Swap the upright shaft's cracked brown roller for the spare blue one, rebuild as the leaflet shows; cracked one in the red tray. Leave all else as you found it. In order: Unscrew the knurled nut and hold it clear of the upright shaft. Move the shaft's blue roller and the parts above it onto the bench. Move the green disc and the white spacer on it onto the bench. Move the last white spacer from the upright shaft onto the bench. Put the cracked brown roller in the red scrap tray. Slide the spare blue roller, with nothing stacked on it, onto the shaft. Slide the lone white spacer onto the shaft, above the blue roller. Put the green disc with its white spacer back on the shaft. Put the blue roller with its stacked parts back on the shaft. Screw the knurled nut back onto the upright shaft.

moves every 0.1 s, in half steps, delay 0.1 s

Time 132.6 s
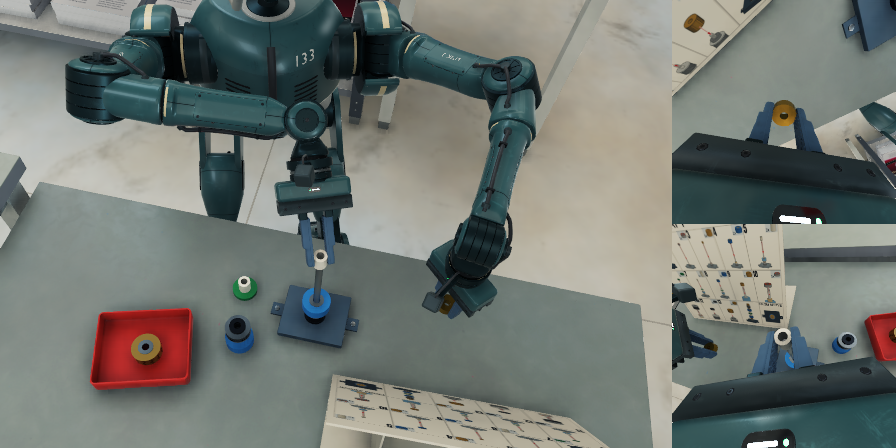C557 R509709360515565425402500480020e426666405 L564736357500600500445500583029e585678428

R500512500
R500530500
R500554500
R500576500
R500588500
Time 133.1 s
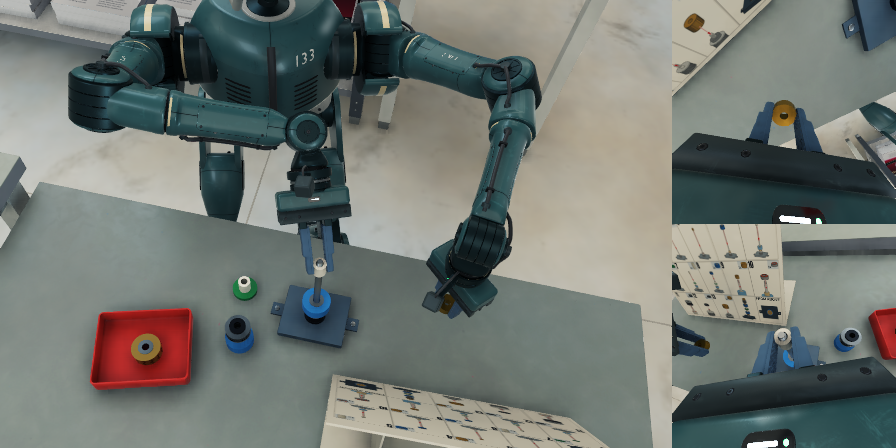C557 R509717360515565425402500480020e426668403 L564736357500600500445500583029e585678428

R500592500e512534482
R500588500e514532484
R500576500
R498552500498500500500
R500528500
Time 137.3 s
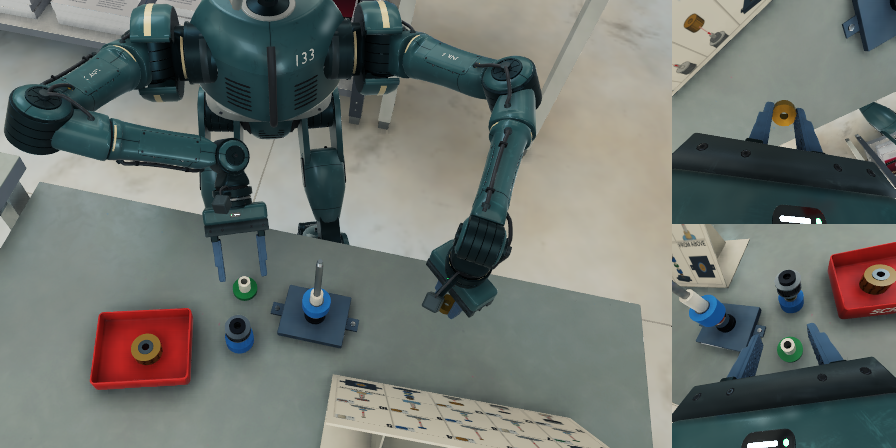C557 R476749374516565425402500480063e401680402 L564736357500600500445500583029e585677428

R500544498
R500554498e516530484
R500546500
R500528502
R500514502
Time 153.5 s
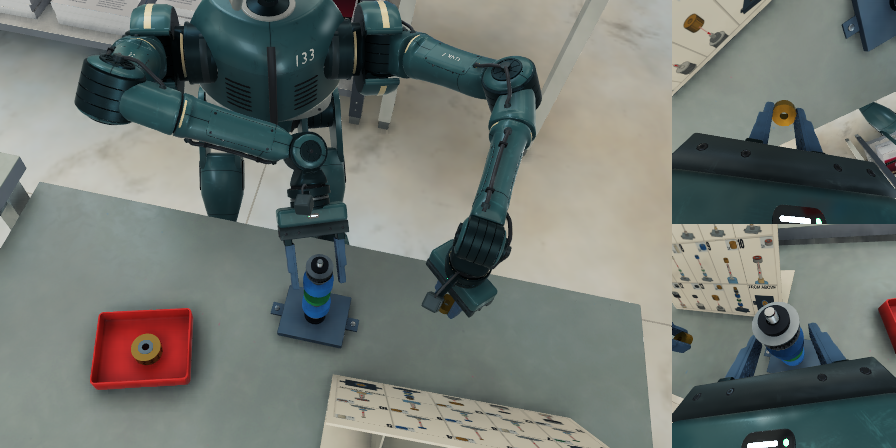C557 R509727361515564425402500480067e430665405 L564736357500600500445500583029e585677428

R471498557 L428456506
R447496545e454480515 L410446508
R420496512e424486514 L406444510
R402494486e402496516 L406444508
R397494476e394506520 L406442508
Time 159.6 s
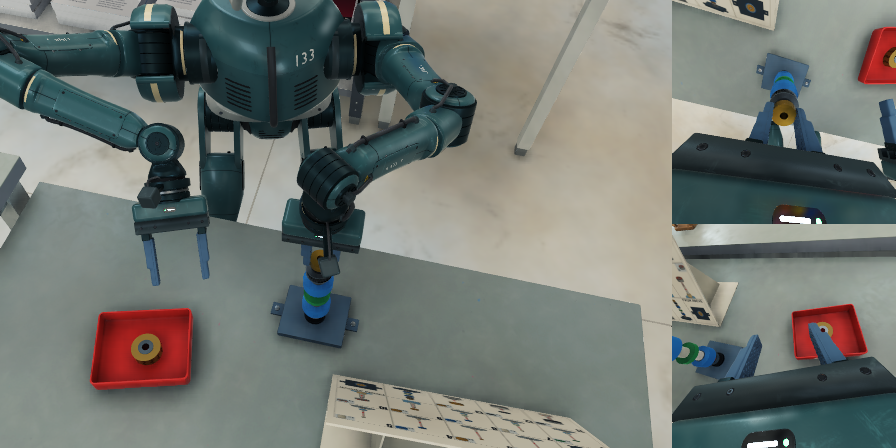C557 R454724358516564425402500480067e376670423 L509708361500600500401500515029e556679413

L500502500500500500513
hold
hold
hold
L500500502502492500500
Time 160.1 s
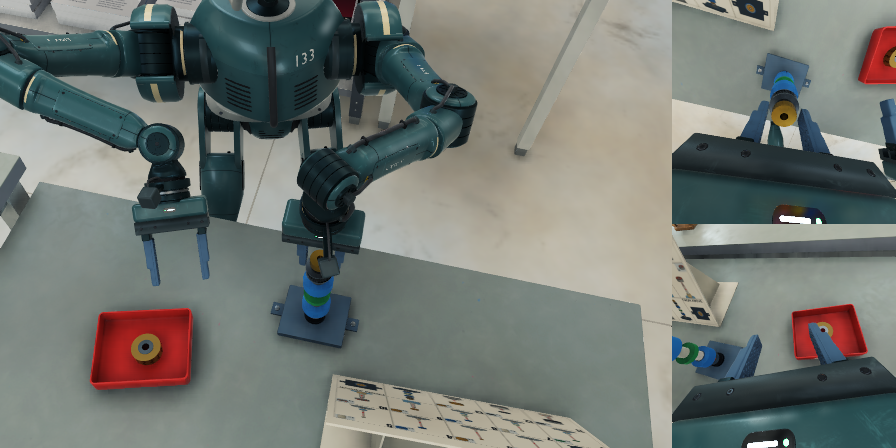C557 R454724358516564425402500480067e376671423 L509709361500600500401500515042e556679413

L500500500500452500500e500490504
L500500500500412500500
L500498500500394500500
L500500500500390498500e498488504
L500500500500392498500
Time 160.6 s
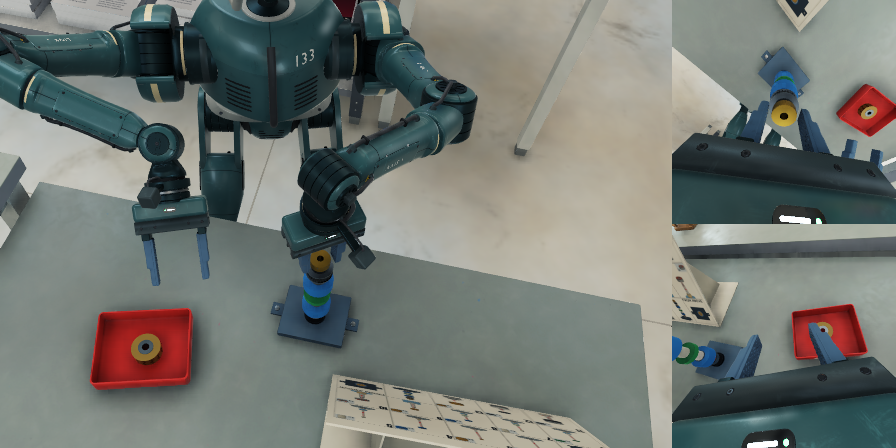C557 R454724358516564425402500480067e376671423 L509709361499600500413500451042e557678413

L500498500500392500500
L500500500500390500500e500488506
L500500500500390498500
L500498500500392498500
L500500500500390500500e500486506
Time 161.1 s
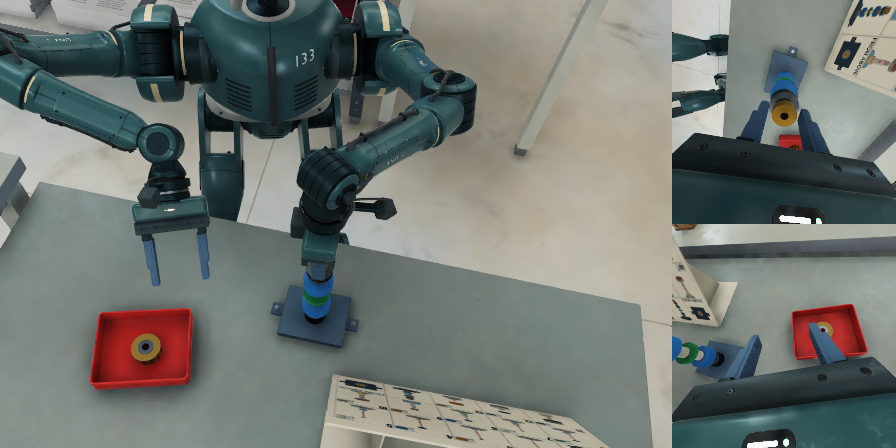C557 R454724358516564425402500480067e376671423 L509708361500600500499500400042e556675415

L500500500500390500500
L500498500500392498500
L500500500500392498500e498486508
L500500500498390500500
L500500500498390500500
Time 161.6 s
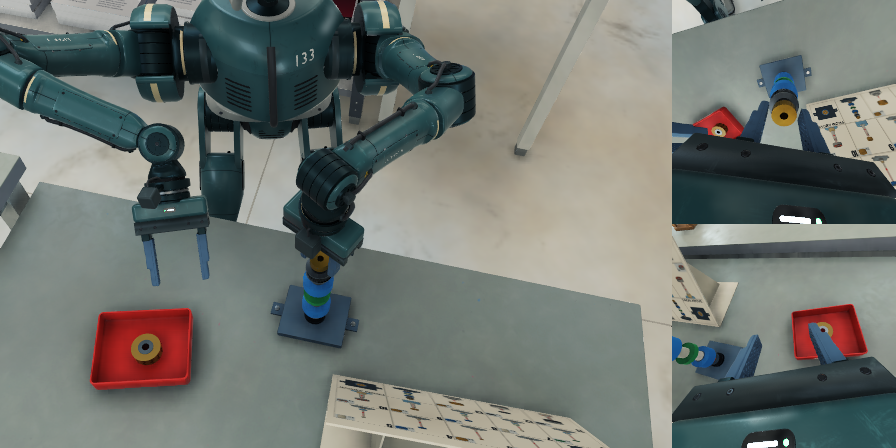C557 R454724358516564425402500480067e376670422 L508708361500600500586500449042e555671416

L500500500500392500500e494486508
L500500500500392500500
L500498500500390500500
L500500500500390500500e494484508
L502500500500390498500
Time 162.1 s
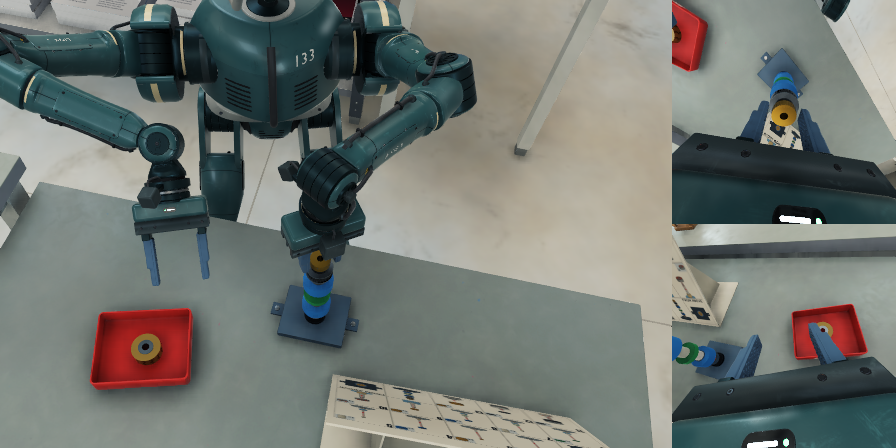C557 R454724358516564425402500480067e376671423 L508708361500600500587500549042e555668418

L500500502500392498500e492484510
L500500500500392500500
L500500500500390500500e492484510
L500500500500390500500
L500498500498392498500
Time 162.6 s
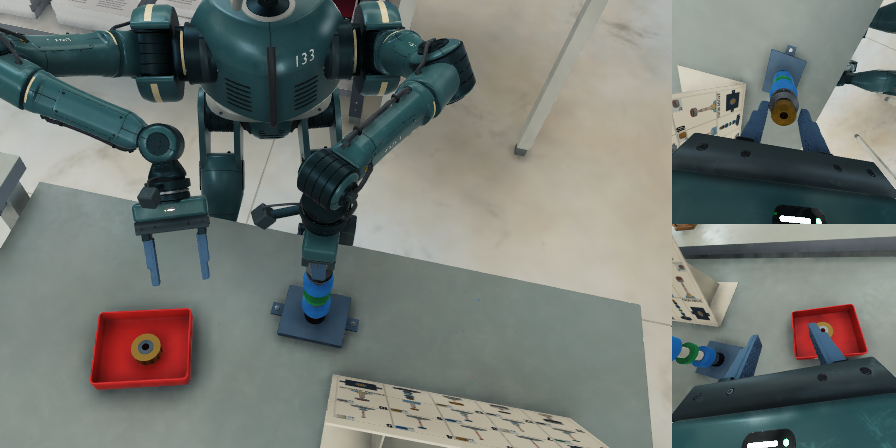C557 R454724358516564425402500480067e376671423 L509708361500600501501499600042e552663421

L500500500500400498500e490484510
L500500500500438500500
L500500500500478500500
hold
hold
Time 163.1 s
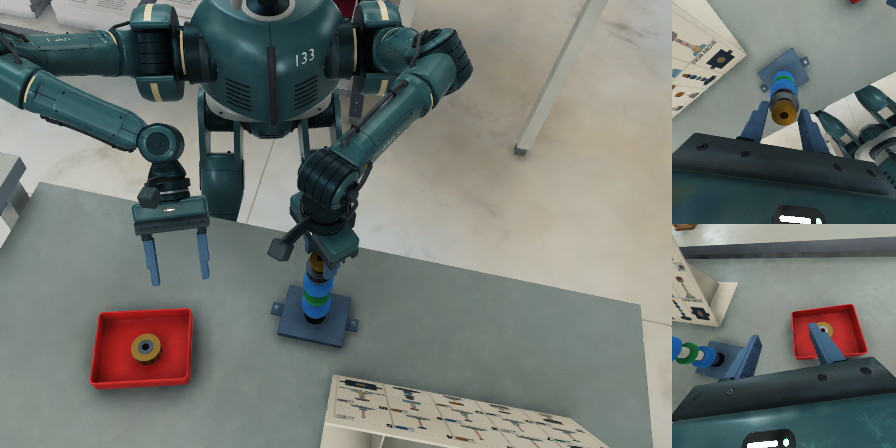C557 R454724358516564425402500480067e376670422 L509708361500600501444500583042e550660422

L500500500500502500478
hold
hold
hold
L500500500500506500500
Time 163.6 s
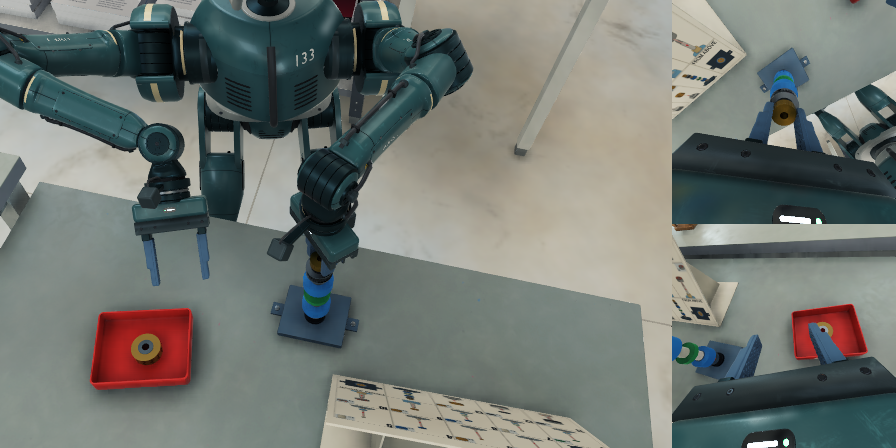C557 R454724358516564425402500480067e376670422 L509708361500600501445500584029e550660422

L500500500500546500500
L500500500500588502500e508512494
L500500500500606502500
L500500500500608502500
L500500500500610502500e510514490
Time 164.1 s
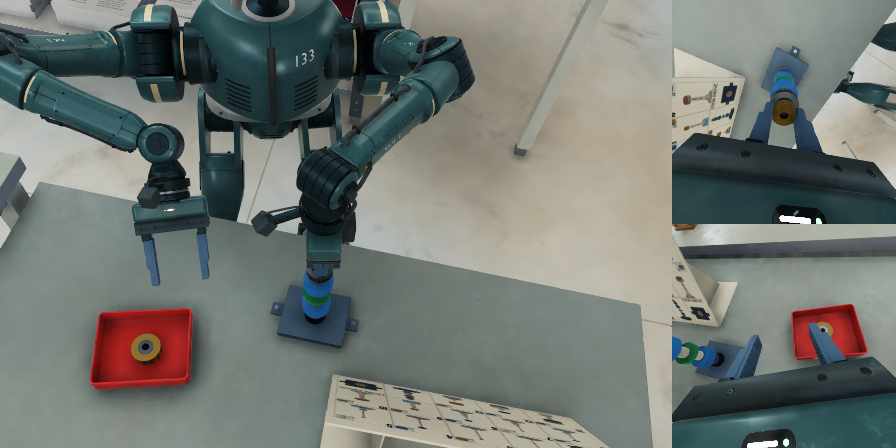C557 R454724358516564425402500480067e376671423 L509708361501600500508500600029e552663421

L500500500502610502500
L500500500502610502500
L500500502502608502500e506512492
L500500502502608502500
L500500502502610500500
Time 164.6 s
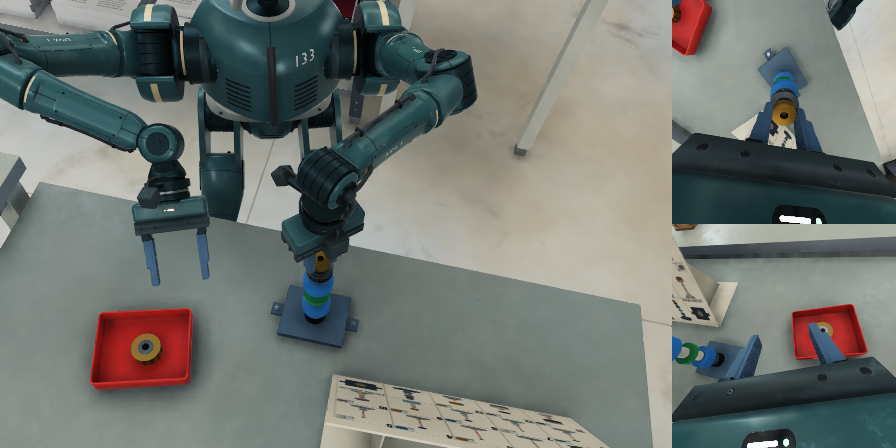C557 R454724358516564425402500480067e376670423 L509708361500600499590500543029e554667419

L500500502502610500500e502512492
L500500502502608500500
L500500502502608500500
L500500502502610500500e500512494
L500500502502610500500
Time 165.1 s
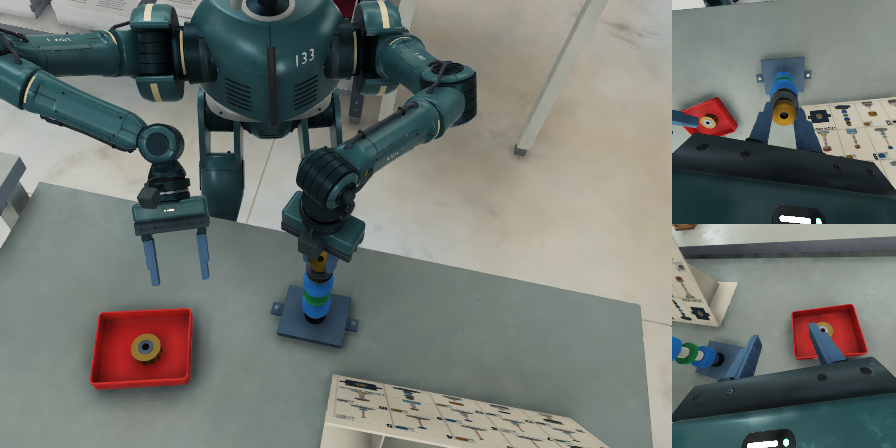C557 R454724358516564425402500480067e376670422 L508708361500600499583499444029e556671416

L502500502502610500500
L502500502502610500500e500510494
L502500502502608500500
L502500500502608500500
L502500500502610500500e498508496
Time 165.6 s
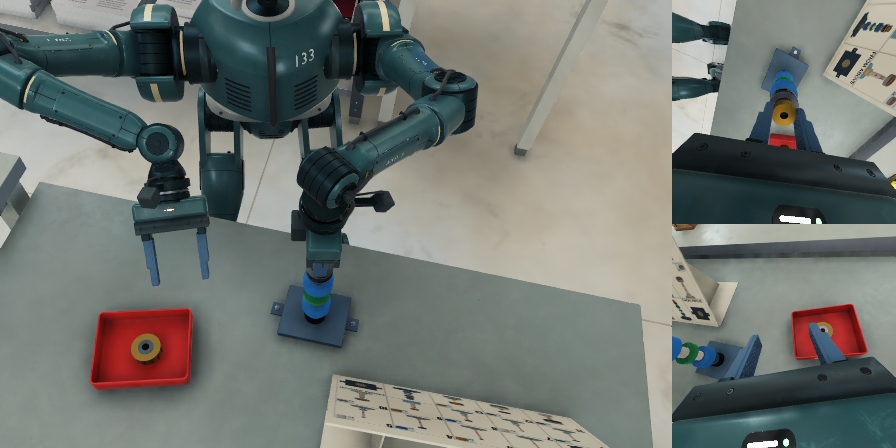C557 R454724358516564425402500480067e376670423 L508709361500600499493499400029e557674415

L502500500502610500500
L502500500502608500500
L502500500502608500500e498508496
L502500500502610500500
L500500500502610500500
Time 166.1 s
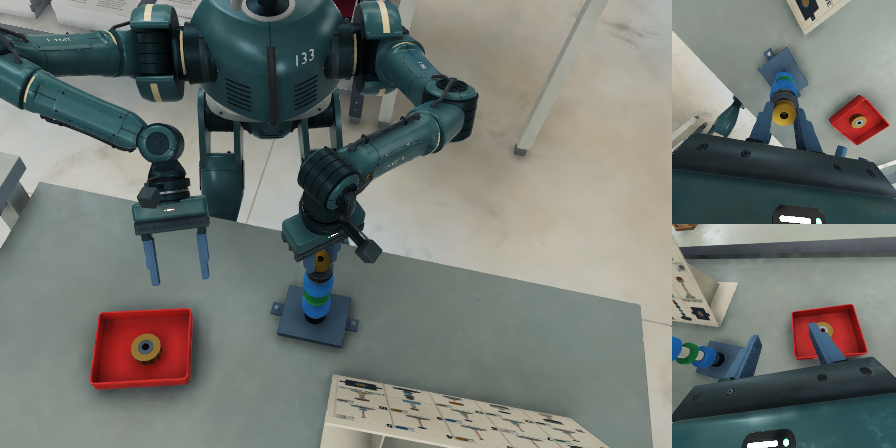C557 R454723358516564425402500480067e376670423 L508709361499600500410499457029e557677414

L500500500500602500500e498504498
L500500500500562500500
L500500500500522500500
hold
hold
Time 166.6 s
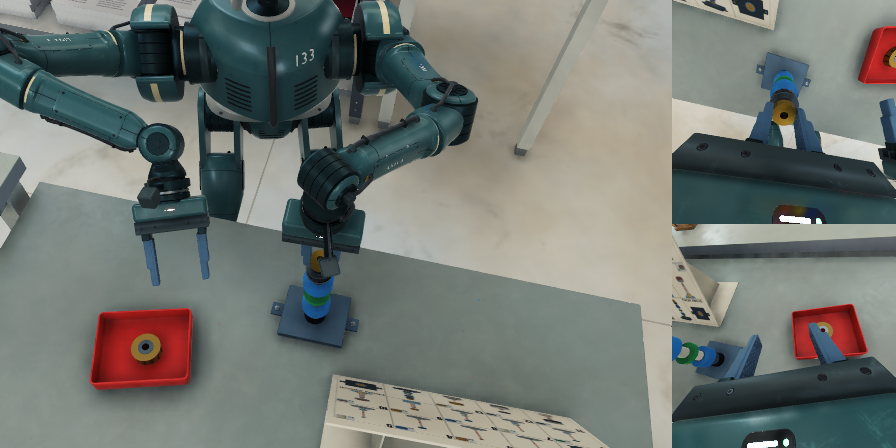C557 R454724358516564425402500480067e376670423 L509709361500600500401500515029e557678413

L500500500500500500513
hold
hold
hold
L500500500500492500500
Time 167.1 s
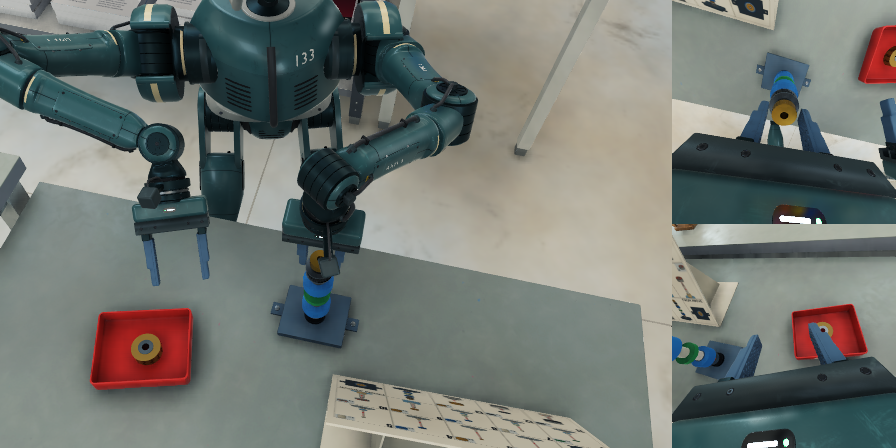C557 R454724358516564425402500480067e376670423 L509709361500600500401500515042e557678413

L500500500500452500500e498484506
L500500500500412498500
L500498500500394498500e498482508
L500500500500392500500
L500498500500392500500e500486506
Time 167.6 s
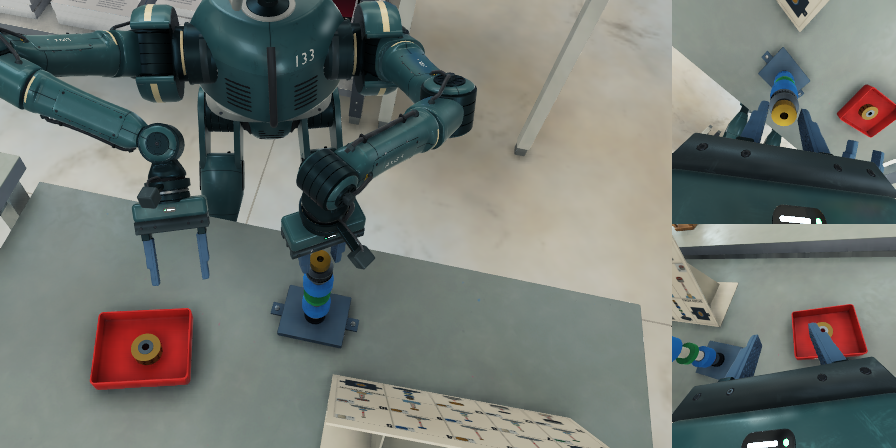C557 R454723358516564425402500480067e376671423 L508709361500600500413500451042e556675414

L500500498500390500500
L500500500500390498500e498486508
L500500500500390498500
L500500500500390500500
L500500500500392500500e498486508
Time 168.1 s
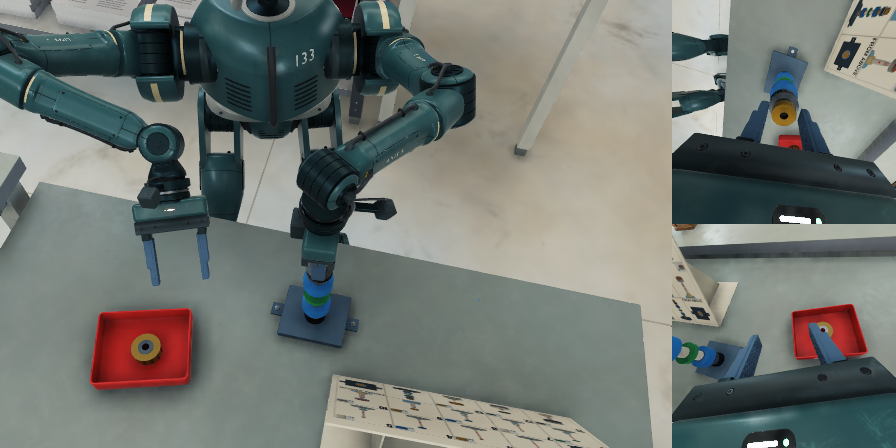C557 R454724358516564425402500480067e376670423 L508709361500600500499500400042e556672416

L500500500500392498500
L500498500500392498500
L500500500500390500500e498484508
L500500500498390500500
L500500500498392498500
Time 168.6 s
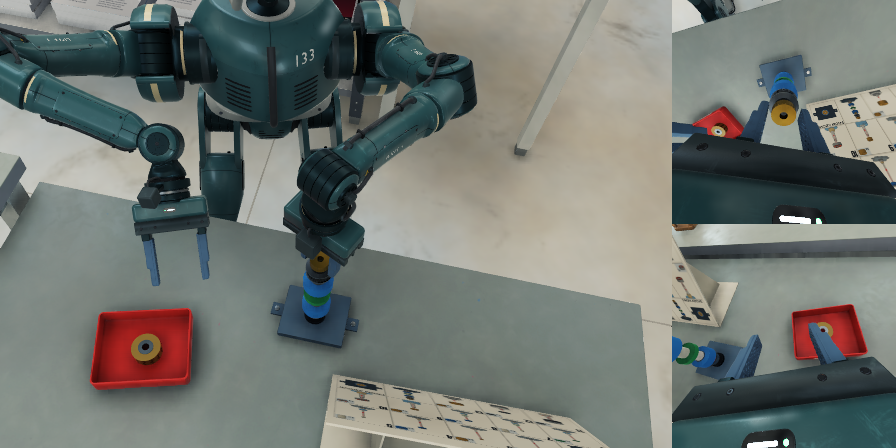C557 R454723358516564425402500480067e376670423 L509709361500600500586500449042e555668418

L500500500500392500500e492484510
L500500500500390500500
L500498500500390500500
L500500500500390500500
L502500500500392500500
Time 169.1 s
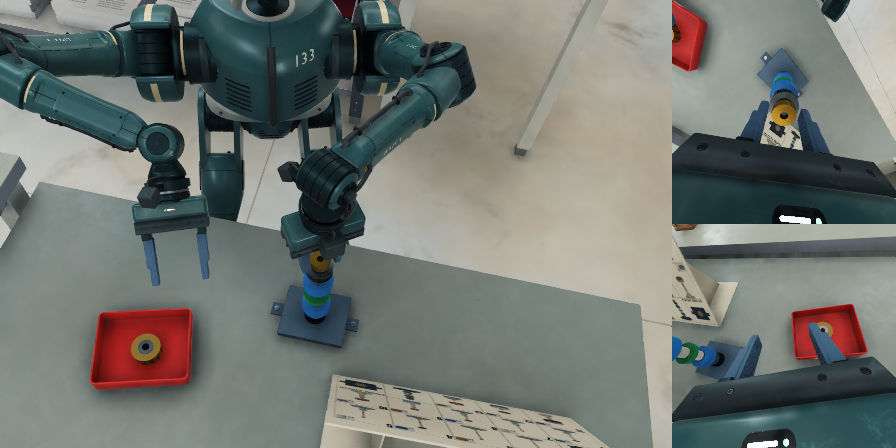C557 R454724358516564425402500480067e376671423 L509708361500600500587500549042e553664420

L500500502500392500500e492484510
L500500500500390498500
L500500500500390498500
L500500500498392500500
L500500500498392500500
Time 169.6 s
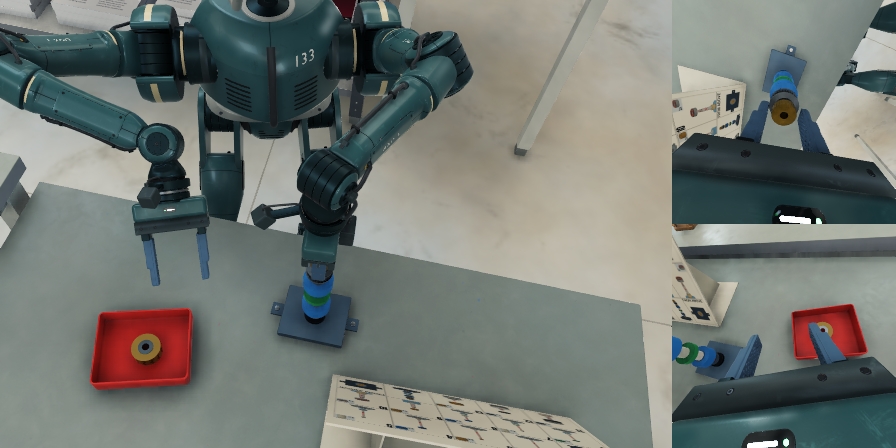C557 R454724358516564425402500480067e376671423 L509709361500600500501500600042e551661422

L500500500500398498500
L500500500500436500500e490488506
hold
L500500500500498500500
hold
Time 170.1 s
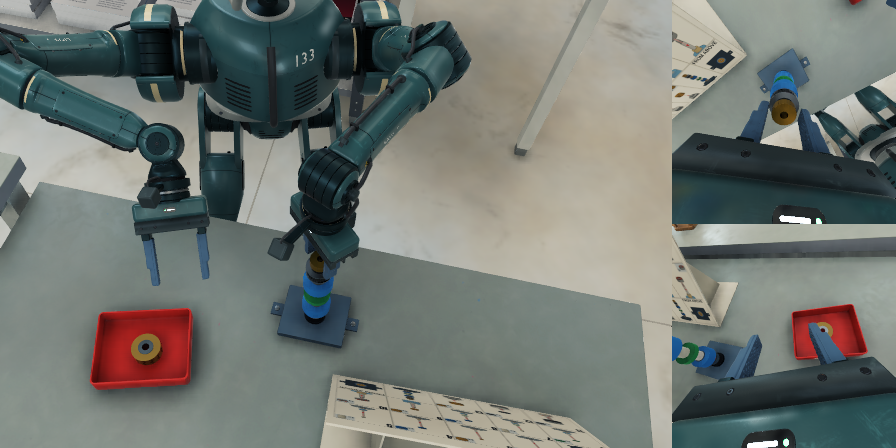C557 R454723358516564425402500480067e376670423 L509708361500600500445500583042e549658424

L500500500500500500478
hold
hold
hold
hold
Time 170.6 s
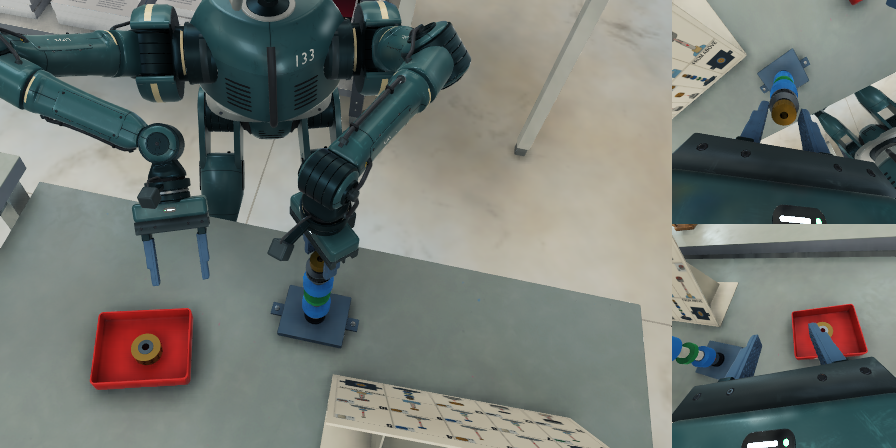C557 R454724358516564425402500480067e376671423 L509708361500600500445500583042e549659424

hold
hold
hold
L500500500500508500500
L500500500500546500500
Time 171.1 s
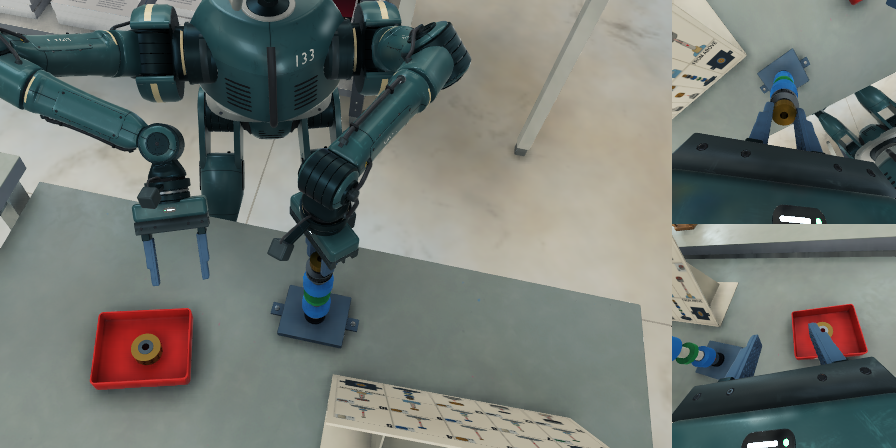C557 R454724358516564425402500480067e376670423 L509708361500600500445500584029e549659424

L500500500500588500500
L500500500500606500500e510514490
L500500500502608500500
L500500500502610500500e508516490
L500500500502610500500
